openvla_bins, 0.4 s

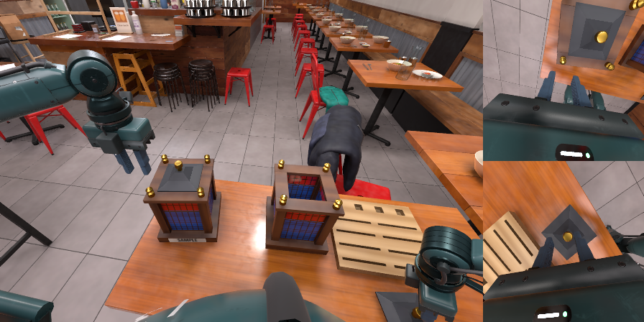R 418 324 449, 30 82 49, -53 57 -63, 40. L -240 16 459, 0 75 66, 99 7 -8, 32. Base. Camera 635, 0 -75 -66

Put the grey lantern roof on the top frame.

127 147 139 129 126 129 92 128 128 128 128 128 128 74 128 128 128
